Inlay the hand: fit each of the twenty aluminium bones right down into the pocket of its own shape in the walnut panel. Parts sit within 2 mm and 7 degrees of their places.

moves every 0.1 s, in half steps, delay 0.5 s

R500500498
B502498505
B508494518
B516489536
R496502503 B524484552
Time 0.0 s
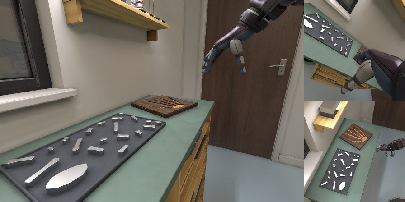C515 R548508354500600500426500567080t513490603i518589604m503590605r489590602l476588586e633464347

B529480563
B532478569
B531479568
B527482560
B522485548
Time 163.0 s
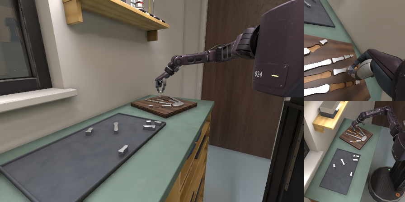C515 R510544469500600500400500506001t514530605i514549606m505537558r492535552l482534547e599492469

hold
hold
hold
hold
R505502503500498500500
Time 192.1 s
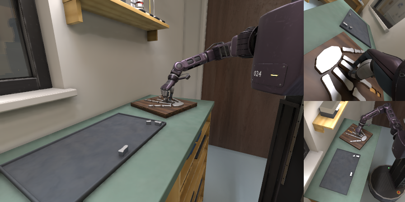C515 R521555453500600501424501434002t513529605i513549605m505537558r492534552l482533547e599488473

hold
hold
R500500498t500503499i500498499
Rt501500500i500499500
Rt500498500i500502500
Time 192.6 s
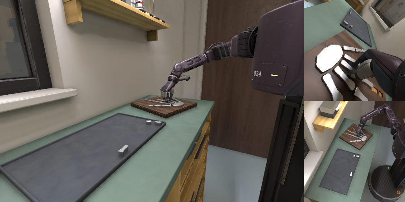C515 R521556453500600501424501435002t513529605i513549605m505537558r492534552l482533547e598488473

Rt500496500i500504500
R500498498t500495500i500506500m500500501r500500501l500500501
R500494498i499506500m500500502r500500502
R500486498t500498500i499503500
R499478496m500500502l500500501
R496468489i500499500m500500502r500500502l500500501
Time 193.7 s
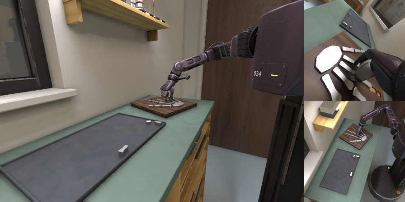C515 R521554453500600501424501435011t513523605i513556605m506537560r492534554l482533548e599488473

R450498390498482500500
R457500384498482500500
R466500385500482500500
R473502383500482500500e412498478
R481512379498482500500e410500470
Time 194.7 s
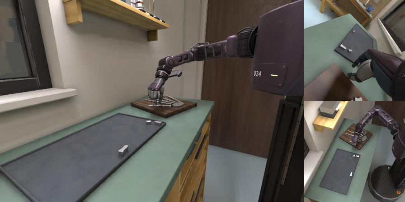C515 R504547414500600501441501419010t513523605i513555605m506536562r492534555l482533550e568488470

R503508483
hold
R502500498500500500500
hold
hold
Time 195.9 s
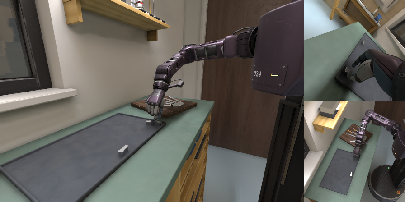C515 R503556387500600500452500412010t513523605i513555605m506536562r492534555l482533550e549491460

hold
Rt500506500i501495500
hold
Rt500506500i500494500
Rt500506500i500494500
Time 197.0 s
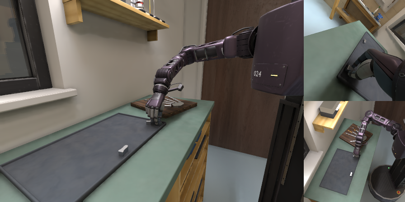C515 R502559388500600500452500412002t513529605i513550606m506537562r492534555l482533550e548493459

R493462536500506500500
R488460562500510500500
R486464591500514500500
R487466611500516500500
R487472625502518500500
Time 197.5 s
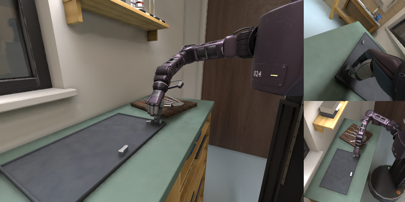C515 R502556388500600500452500412001t513529604i513550605m506537560r492534553l482533548e549492460

R494482626502520500500
R500492625500520500500
R505498622500520500500m500500499r500500499l501500499
R511498618502520500500
R518498615502520500500
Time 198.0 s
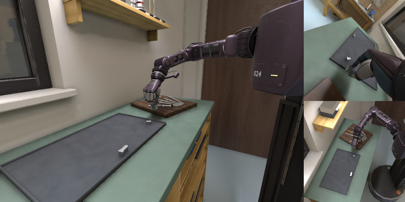C515 R499547409500600500443499418001t513529604i513550605m506537559r491534553l482533548e561488467

R525498611502520500500
R529500608500520500500
R535502607500520500500
R542506604502520500500
R544514593502518500500
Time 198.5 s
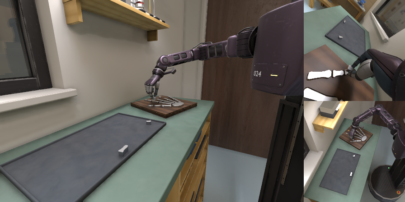C515 R499545441500600500430500429002t513529604i513550605m506537559r491534552l482533547e576488472

R540524575502514500500
R532528555500510500500
R521522532500508500500
R512514516
R503506505502502500500
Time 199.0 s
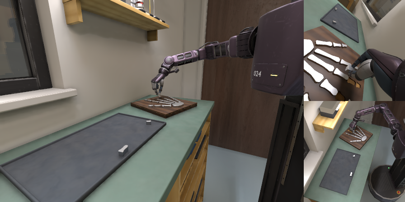C515 R508546468500600500418500442001t513529604i513550605m506537559r491534552l482533547e588487473

hold
R500500498
hold
hold
hold
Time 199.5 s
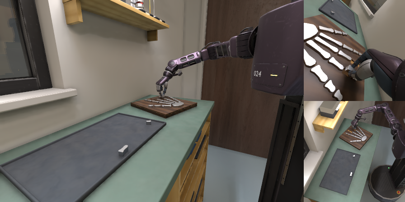C515 R514551479499600500414499448001t513529604i513550605m506537558r491534552l482533547e592487473

hold
R502508498498504502500
R504518497497506507500
R504520499
R502516500
R500510498
R499506496
R500502498
R500500498
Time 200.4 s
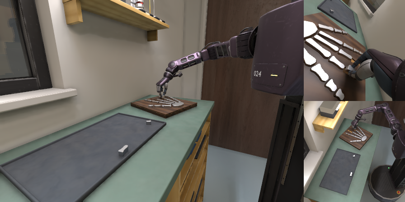C515 R514553479498600499413498450001t513529604i513550605m506537558r491534552l482533547e593487473

hold
hold
hold
R500500498t501502500i500498500
Rt499500500i500499500
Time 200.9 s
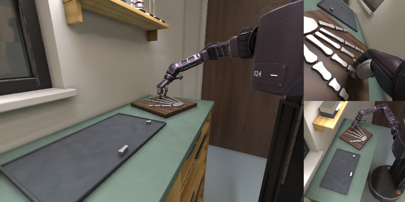C515 R514556479497600499413497451001t513529604i513550605m506537558r491534552l482533547e592487473

Rt500498500i500502500
Rt500495500i500504500
R500498498t500491500i499509500m500500501r500500501l500500501
R502494498t500490500i499508500m500500502r500500502
R502486498i499505500
R499476496t500498500m500500502r500500502l500500501
R494468489500498500500m500500502r500500502l500500501
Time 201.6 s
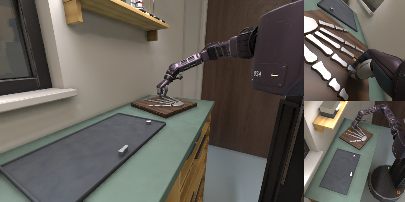C515 R514556479497600499413497451003t512528605i513551606m506537558r491534552l482533547e592487473

R486464481500494500500l500500501
R474466463500484500500l500500501
R461474443500474500500l500500501
R449486421502466500500
R443494406502460500500l501500501
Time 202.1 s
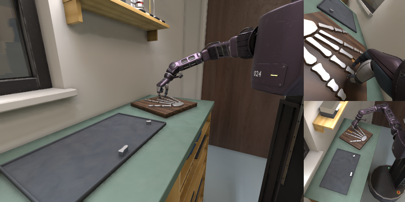C515 R514553479497600499413497451017t512519605i512559606m506537561r491534554l482533548e593487473

R445498395502458500500
R450500390502456500500
R459500390502456500500
R464500387500456498500
R471500383500456498500e426506477
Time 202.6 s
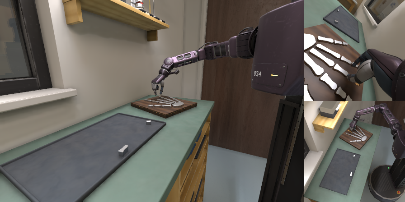C515 R505547466497600499424497435016t512519605i512559606m506537562r491534555l482533549e587487473

R475498381502456500500e427502472
R482498377502456500500e430500470
R491502377500456500500e427502464
R496514374500456498500e428510458
R500526373500458498500
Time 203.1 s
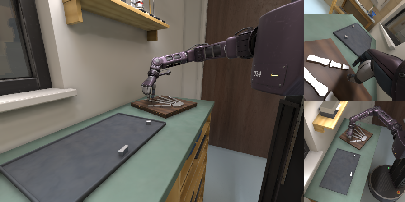C515 R494547439499600499454499411016t512519605i512559606m506537562r491534555l482533550e569490470

R505532389500464500500
R507530409500470500500
R509524437500480500500
R508518460500488500500
hold
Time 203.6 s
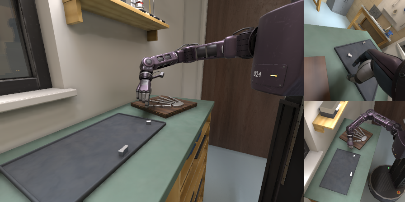C515 R491548411499600500488500401016t512519605i512559606m506537562r491534555l482533550e550491461

R503502493
R502500498500500500500
hold
hold
R500498500
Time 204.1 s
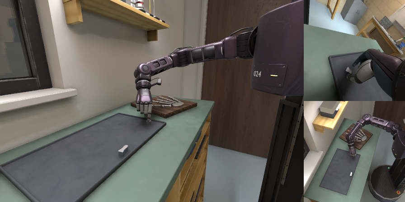C515 R493556390500600500511500401016t512519605i512559606m506537562r491534555l482533550e539496451

hold
hold
hold
R502510498t500506500i500492500
R502520498
R502522498i501492500
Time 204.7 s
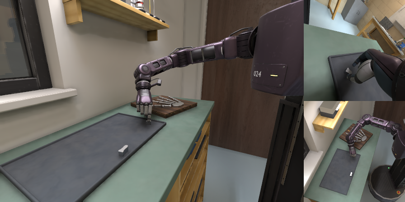C515 R493556390500600500512500401016t512519605i512559606m506537562r491534555l482533550e539496451

R502512500t500505500i501492499
R502504498t500505500i501492500
Rt500505500i501493500
Rt500502500
Rt500504499i501495498m500500499r500500499l500500499
Rm500500498r500500498l500500498
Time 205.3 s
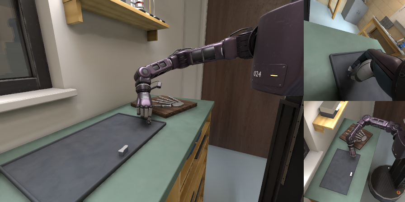C515 R493559390500600500512500401006t513525605i513551606m506537562r491534555l482533550e538498450

R502498500t501505498
R502488500m500500498r500500498l500500498e500490502
R502478500e501484504
R498468509500502500500e506480509
R494462522500506500500
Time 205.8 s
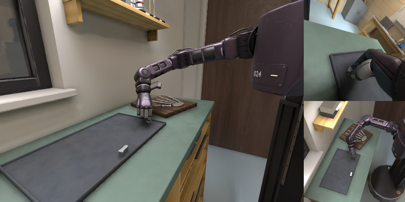C515 R493559390500600500512500401002t512527605i514546606m506537562r491534555l482533550e538498450

R489458547500514500500t500504499m500500499r500501499
R487462572500520500500
R482464600500528500500
R480468617500532500500
R485478624500534500500e546486533
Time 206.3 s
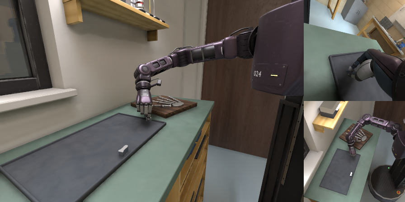C515 R492555392500600500511500401001t513528604i514547606m506537559r492534553l482533547e539496451

R489488621502536500500e545486529
R494494620502536500500
R498496617502536500500
R504498616500534500500
R510500614500536502500
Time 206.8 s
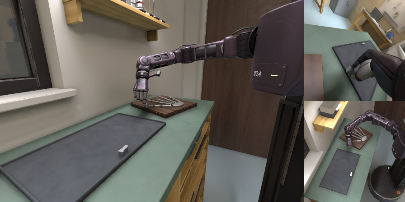C515 R488546414500600499489499401001t513528604i514547606m506537558r492535552l482533547e547492459

R515498611502536502500
R521498608502536500500
R526502605502534500500e529492512
R529508600500534500500
R528518586500530500500
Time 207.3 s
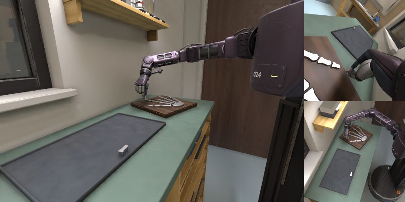C515 R487545445500600499459500409001t513528604i514547606m506537558r492535552l482533547e558491465

R525530570502524500500
R518528545502516500500
R512518526502510500500
R506508511
R503502504500502502500t501503499
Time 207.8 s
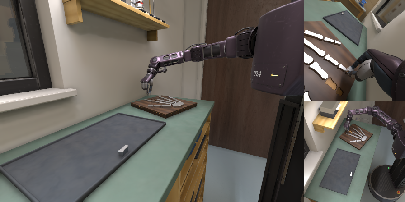C515 R492546472500600499434499425001t513528604i514547606m506537558r492535552l482533547e566490469

R502500498
hold
hold
hold
hold
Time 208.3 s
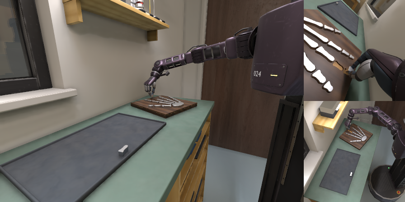C515 R495552481500600500426500433001t513528604i514547606m506537558r492535552l482533547e568492469

R500508498500506500500
R500518498500510500500
R500520498500510500500
R500514498
R499510496
R501506496
R502504498
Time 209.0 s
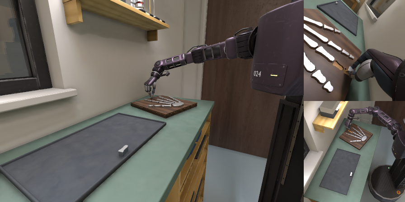C515 R495552481499600500425499434002t513527604i514547606m506537558r492535552l482533547e568492469

hold
hold
hold
hold
Rt500502499i500498499
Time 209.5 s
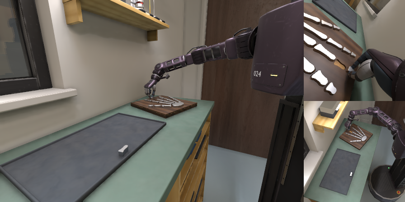C515 R495556481500600500422499437002t513527604i514547606m506537558r492535552l482533547e568493469

R502500498t500501500i500500501
Rt500498500i500502500
Rt500496500i500505500
R500498498t500489500i499514499m500500501r500500501l500500501
R500494498i499516499m500500502r500500502
R500486498t500496500i499514499m500500503
R501476496i500504500r500500502l500500501
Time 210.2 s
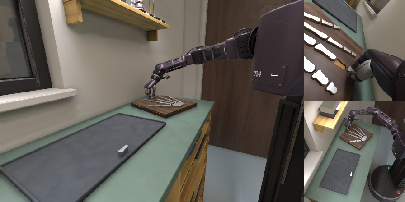C515 R495556481499600500422499437002t513527604i514547606m506537558r492535552l482533547e568493469

R496466489500502500500i500498500m499500502l500500501
R489462478500504500500l500500501
R476466456500510500500r500499501l501500501
R464474434500516500500
R451484410500520500500
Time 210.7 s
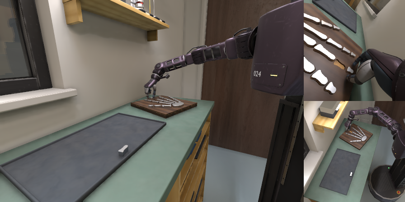C515 R495555481500600500422500437020t513517604i513563605m506537561r492534554l482533548e568493469

R445494395500524500500
R444498387500526500500e467494491
R449498384500528502500e461492488
R453498383498528502500e458492484
R459500384498528500500e451492480
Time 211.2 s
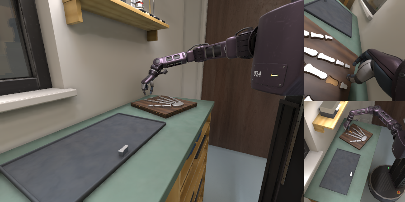C515 R489547471500600500417500444017t513519604i513560605m505536562r492534555l482533550e570490470

R465500383498528500500
R469498384500528500500
R473498383500528500500
R477498380500528500500
R481500381500528500500e432502451
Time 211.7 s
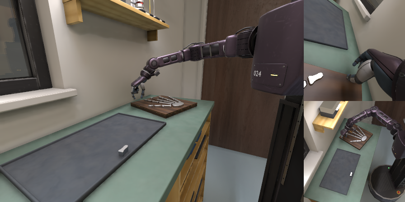C515 R476547443499600500407499464017t513519604i513560605m505536562r492533556l482533550e562489467

R487500378500528500500e428504439
R491498379500528500500e426504430
R497498378498528500500e431504425
R503500377498528500500
R507498376500526500500e435498405
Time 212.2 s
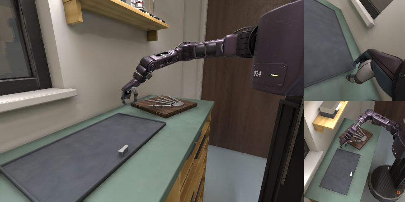C515 R470547414500600500401500486017t513519604i513560605m505536562r492533556l482533550e547488459

R511500375500526500500e437476393
R515500374500526500500
R521512375500528500500
R526526378500528500500
R526534392500524500500
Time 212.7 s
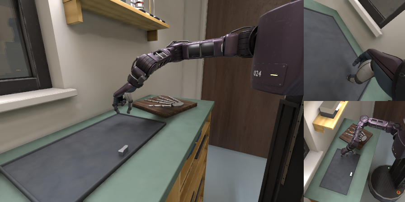C515 R468547383500600500401500510017t513519604i513560605m505536562r492533556l482533550e529489440

R522530412500518502500
R518524441500512500500
R513516463500508500500
R507508484
hold
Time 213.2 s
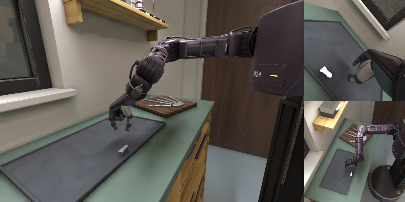C515 R473551353500600500406500533017t513519604i513560605m505536562r492533556l482533550e516489411

hold
hold
hold
hold
R500510500t500504500i500496500e498492492
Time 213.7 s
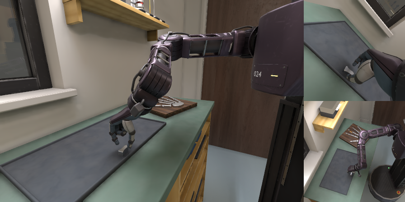C515 R476556342500600500409500541017t513519604i513560605m505536562r492533556l482533550e515488394

R498520500e499492488
R498520498t500504500e499494486
R500512498t500504500i500496500e500496492
Rt500504500i500496500
R502502500
Rt500503500i500496500
Rt500504500i500496500
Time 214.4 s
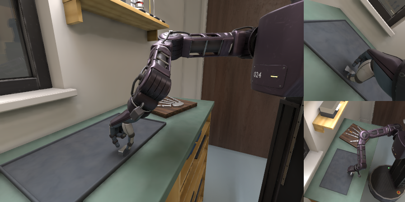C515 R476558342500600500409500540013t513521604i513558605m505536562r492533556l482533550e515487393

Ri500496500
R502496500t499504500i500496500
R502488500t499499500
R502478500t500503499i500496499m500500499r500500499e502472500
R500466508500498500500m500500498r500500498l500500499e501458506
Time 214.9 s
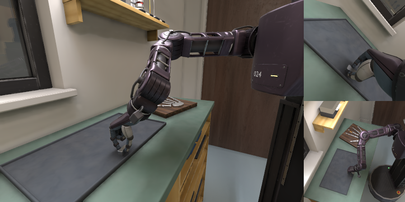C515 R475560342500600500409500540005t513526604i513553605m505536562r492533556l482533550e515486391

R494460520500494500500t501506499i501496499l500500498e502454520
R487458544500490500500m500500498r500500498
R481464567500484500500m500500498
R475464593500478500500r500501498l500500499
R474468610500474500500
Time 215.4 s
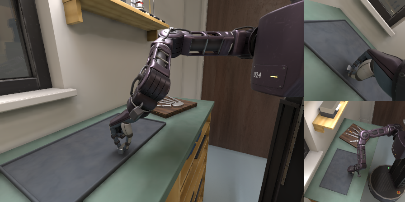C515 R475557342500600500408500540003t512528605i513549605m505537562r492533555l482533550e515484392

R478478617500474500500
R482486618500472500500
R490494617500472500500
R496496615500472500500
R501498612500472500500
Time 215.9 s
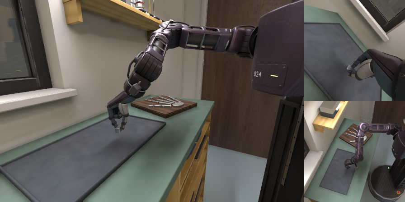C515 R470548358500600500404500528002t513529605i514550606m505537559r492534552l482533547e516475406

R506498615500472500500
R511498612500472502500e567518584
R515498611502472502500e572520579
R523500612502472500500e574528572
R529500608500472500500e574522562
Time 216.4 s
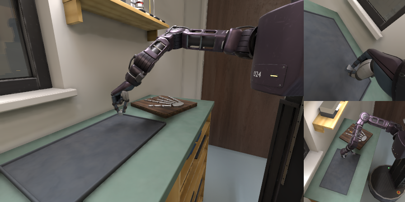C515 R466545388500600500400500504002t513529605i514550606m505537559r492534552l482533547e526473434

R536500611500472500500
R539496608500472500500
R545498609502470500500
R551498606502470500500
R557500605502470500500
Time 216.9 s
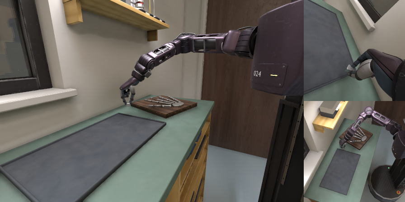C515 R469545413500600500402500482002t513529605i514550606m505537559r492534552l482533547e543478455

R563500603500470500500
R569502604500470500500
R572508601502472500500
R568518588502474500500
R555528568502480500500t502504499
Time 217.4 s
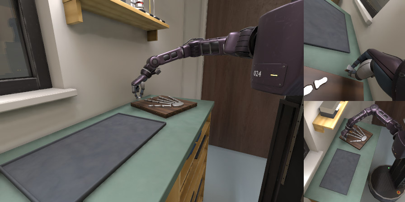C515 R480545444500600500410500457002t513529605i514550606m505537559r492534552l482533547e561483467

R538526545500486500500
R524520526500492500500
R513510512502496500500
R507504503502498500500
R502500500
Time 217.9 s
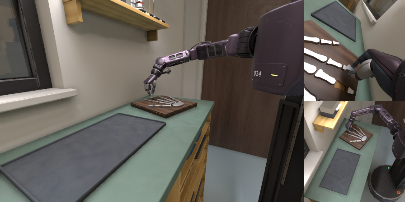C515 R497548469500600500422500437002t513529605i514550606m505537559r492534552l482533547e575487471

hold
hold
hold
hold
R502508498500496502500
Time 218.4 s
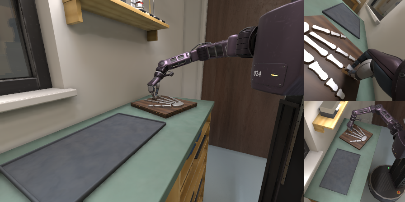C515 R501552475500600500426500433002t514529605i514550606m505537559r492534552l482533547e576488472

R502516500498492502500
R502518500498492502500
R500514498
R502510498t499504499
R502508498
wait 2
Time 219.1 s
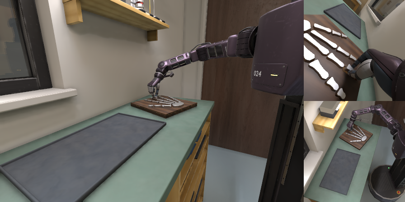C515 R501553475499600500427499431002t514529605i514550606m505537559r492534552l482533547e575489471

hold
hold
hold
Rt500502499i500498499
R500500498t499500500i500499500
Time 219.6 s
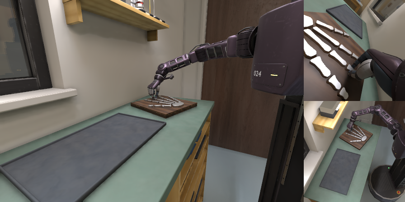C515 R501556475499600499429498430002t513529605i514550606m505537559r492534552l482533547e574489471

Rt500498500i500502500
Rt500496500i500504500
R502496498t500492500i500508500m500500501r500500501l500500501
R502494498t499491500i499507500m500500502r500500502
R502486498t499494500i499504500
R502476498t499499500m500500502r500500502l500500501
R502460498t500501500l500500501
